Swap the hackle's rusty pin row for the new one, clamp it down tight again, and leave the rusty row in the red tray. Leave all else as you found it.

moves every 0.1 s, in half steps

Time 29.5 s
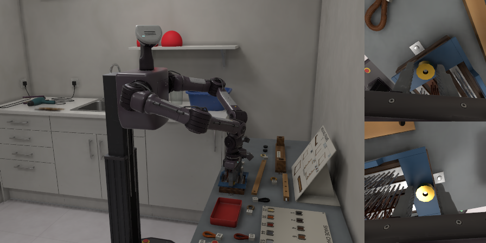C514 R558679634500600501450501413037e513584581 L569679674500600500549500413037e547574735

R496498499500604500500e500510506 L499498499500604500500
R497498500499604501500 L497498500500606500500
R499496501500602500500e503498506 L497498500500606500500
R497500500500602500500e502500504 L497498500500604500500
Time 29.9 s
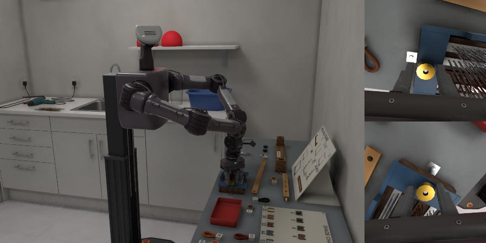C514 R558679634500600501403500475037e512585581 L569679674500600500470500405037e548569732

R499498499500604500500e503498506 L499496499500604500500
R496498499500604500500e505498507 L499498499500604500500
R497498500500604500500e502500504 L497498497500606500500
R499498499500604500500e503498506 L497498500500606500500e502490489
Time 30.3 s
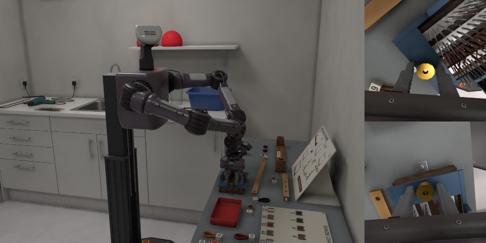C514 R558679634500600501415500552037e513585581 L569679673500600500410500456037e549563729

R499498499500604500500 L497498500500604500500
R497498500500602500500e502502504 L497500500500604500500e501502496
R496500499500604500500e503498506 L499498499499606499500e500508500
R497498500500604500463e503498506 L497498500500606500463e500502497
